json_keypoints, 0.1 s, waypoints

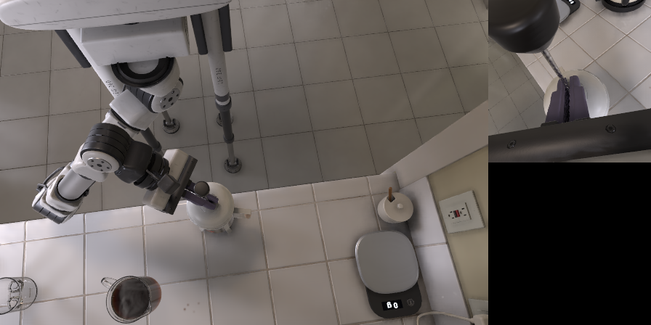R 549 105 247, 37 66 -65, 87 -49 0, 3. Camera 685 155 924, -29 4 -96, 13 99 0
{"arm": {"points": [504.9, 25.0, 324.8, 539.2, 110.2, 246.6, 559.5, 98.8, 246.7]}}

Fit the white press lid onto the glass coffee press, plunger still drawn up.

{"arm": {"points": [504.6, 25.4, 317.0, 540.6, 109.3, 238.6, 558.1, 99.6, 238.7]}}
